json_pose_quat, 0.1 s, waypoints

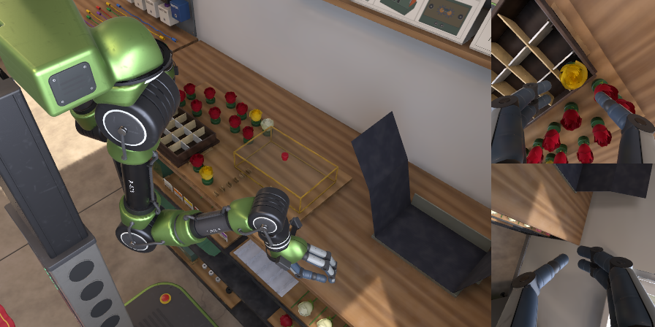R 280 -536 247, 42 -66 -62, 33 -52 79, 13, tips 0 -15 146, 12 14 146, -12 14 147. L 528 435 104, 0 0 -100, 71 71 0, 66, tips 0 42 146, 12 -40 146, -12 -41 146. Base. Camera -203 -835 1164, 46 53 -71, 74 -68 -3
{"right": {"position": [0.280, -0.536, 0.247], "rotation": [0.420, 0.863, 0.252, 0.123], "gripper": 0.013, "thumb": [0.000, -0.015, 0.146], "index": [0.012, 0.014, 0.146], "middle": [-0.012, 0.014, 0.147]}, "left": {"position": [0.528, 0.435, 0.104], "rotation": [0.001, 0.382, 0.924, 0.001], "gripper": 0.066, "thumb": [0.000, 0.042, 0.146], "index": [0.012, -0.040, 0.146], "middle": [-0.012, -0.041, 0.146]}, "base": [0.000, 0.000, 0.000]}

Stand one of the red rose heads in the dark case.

{"right": {"position": [0.280, -0.537, 0.247], "rotation": [0.423, 0.862, 0.253, 0.120], "gripper": 0.011, "middle": [-0.012, 0.013, 0.146]}, "left": {"position": [0.574, 0.395, 0.105], "rotation": [0.000, 0.375, 0.927, -0.002], "gripper": 0.065, "index": [0.012, -0.041, 0.146]}}
